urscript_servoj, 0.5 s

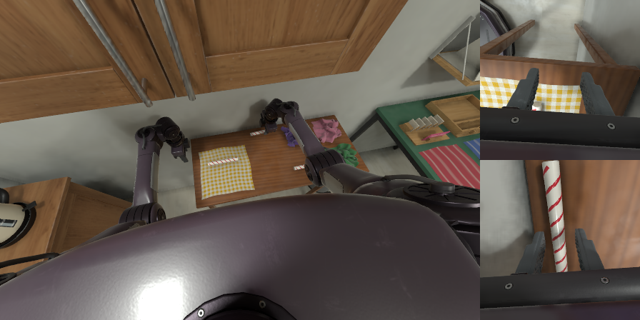R joints 34 13 -10 47 -36 -60 -57, 636 -261 807, 23 2 -97, -97 -7 -23, 36. L joints 24 1 1 67 -60 -89 -32, 538 174 842, 0 0 -100, 100 0 0, 50. Torso joints 838. Base. Head -12 63. Camera 118 -13 1529, 44 -9 -89, -20 -98 0
servoj([0.5897, 0.2311, -0.1826, 0.8176, -0.6258, -1.0538, -0.9883]) # right
rq_move(172) # right
servoj([0.4116, 0.0159, 0.0260, 1.1621, -1.0416, -1.5609, -0.5555]) # left
rq_move(139) # left
set_torso([0.838])
set_base([0.000, 0.000, 0.0000])
set_head([-0.2011, 1.0993])

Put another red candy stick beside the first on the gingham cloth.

servoj([0.6591, 0.2121, -0.2329, 0.6498, -0.5454, -0.9610, -1.0506]) # right
rq_move(179) # right
set_base([0.000, 0.000, 0.0003])
set_head([-0.2027, 1.0989])
